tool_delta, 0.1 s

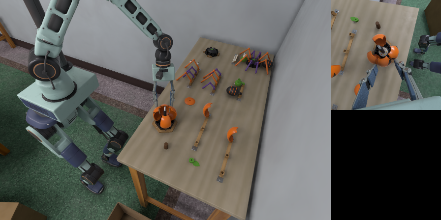R 0 677 626, 2 95 -32, -100 0 -8, 59. Base. Camera 1569, 1 76 65, 100 -1 0

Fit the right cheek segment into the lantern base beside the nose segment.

R500500500500500500502
